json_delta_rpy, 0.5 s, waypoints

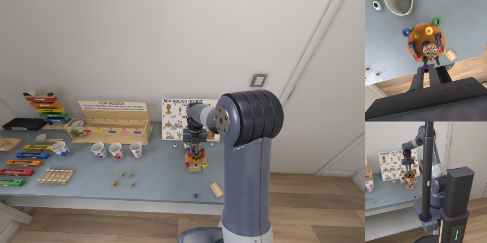R 467 120 961, -19 -1 -98, 2 -100 1, 16. Base. Camera 26 158 1528, 76 3 -65, 5 -100 0

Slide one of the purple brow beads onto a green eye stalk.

{"arm": {"position": {"x": 2.5, "y": -0.4, "z": 11.9}, "grip": 0.00}}
